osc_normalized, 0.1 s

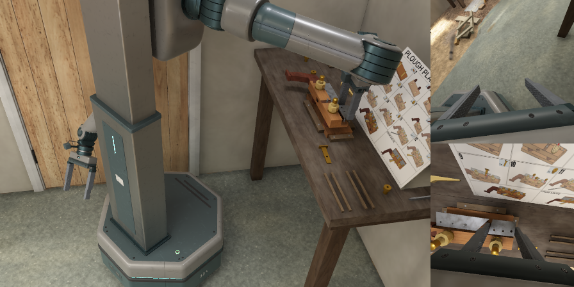R 465 -494 897, 0 0 -100, -58 -81 1, 71. L -256 251 392, -56 -31 -77, -17 95 -26, 128. Base. Camera -753 -1030 1845, 53 51 -67, 71 -70 3

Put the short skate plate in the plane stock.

[-0.011, 0.006, -0.011, 0.006, -0.004, -0.007, 0.04, 0.000, 0.000, 0.000, 0.000, 0.000, 0.000, -1.00, 0.000, 0.000, 0.000]
